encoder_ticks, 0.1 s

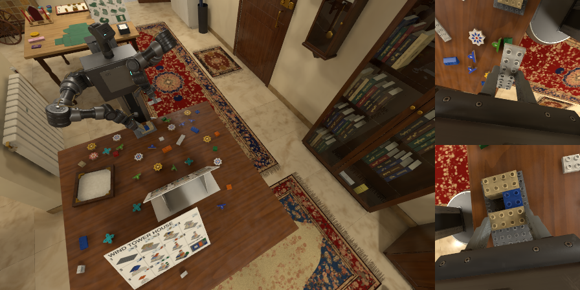R joints 103 22 -119 126 -36 -7 -84, 397 -60 51, -2 48 -88, 100 3 0, 62. L joints 131 12 -105 129 -70 32 -64, 367 108 223, -1 21 -98, -100 -4 0, 31. Torso joints 616. Base. Camera 1423 -102 1156, -44 34 -83, 56 83 5
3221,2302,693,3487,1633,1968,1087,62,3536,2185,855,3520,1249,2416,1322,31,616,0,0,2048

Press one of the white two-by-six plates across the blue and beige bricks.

3202,2297,686,3474,1634,1958,1073,53,3536,2185,853,3516,1248,2416,1317,0,615,0,0,2048
